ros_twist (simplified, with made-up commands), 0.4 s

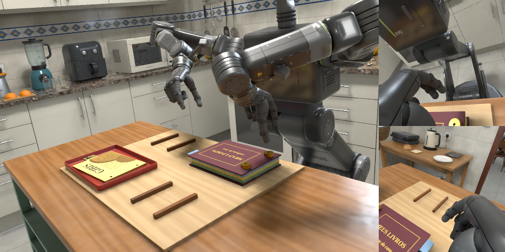R 427 -84 171, 4 52 -85, 96 21 18, 47, tips 15 5 124, 15 89 126, 6 44 74, -10 40 66, -22 39 59. L 400 182 123, -22 8 -97, 90 41 -17, 70, tips 15 -4 125, 24 -90 126, 6 -89 126, -10 -40 66, -22 -39 59. Base. Camera 1058 671 395, -61 -74 -29, -75 65 -12

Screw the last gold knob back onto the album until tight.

right_twist: {linear: {x: -0.001, y: 0.001, z: 0.000}, angular: {x: 0.00, y: 0.00, z: 0.00}}
right_gripper: {position: 0.047}
right_thumb: {thumb_x: 0.000, thumb_y: 0.000, thumb_z: 0.000}
right_index: {index_x: 0.000, index_y: 0.000, index_z: 0.000}
right_middle: {middle_x: 0.000, middle_y: 0.000, middle_z: 0.000}
right_ring: {ring_x: 0.000, ring_y: 0.000, ring_z: 0.000}
right_little: {little_x: 0.000, little_y: 0.000, little_z: 0.000}
left_twist: {linear: {x: 0.025, y: 0.055, z: 0.061}, angular: {x: -0.03, y: 0.30, z: 1.71}}
left_gripper: {position: 0.070}
left_thumb: {thumb_x: 0.000, thumb_y: 0.000, thumb_z: 0.000}
left_index: {index_x: 0.000, index_y: 0.000, index_z: 0.000}
left_middle: {middle_x: 0.000, middle_y: 0.000, middle_z: 0.000}
left_ring: {ring_x: 0.000, ring_y: 0.000, ring_z: 0.000}
left_little: {little_x: 0.000, little_y: 0.000, little_z: 0.000}
cmd_vel: {linear: {x: 0.000, y: 0.000}, angular: {z: 0.000}}
